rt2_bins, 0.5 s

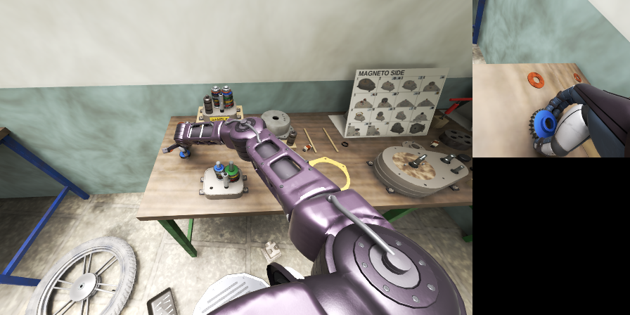R 679 -80 12, 1 0 -100, 100 1 1, 39, tips 12 11 104, 20 63 105, 5 63 105, -8 34 54, -18 33 49. Base. Head -29 49. Camera 120 -39 561, 58 -31 -75, -48 -88 0

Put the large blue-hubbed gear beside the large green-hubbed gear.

0 95 108 180 128 128 127 181 128 130 127 128 126 127 128 127 128 128 128 126 128 128 126 128 128 128 128 128
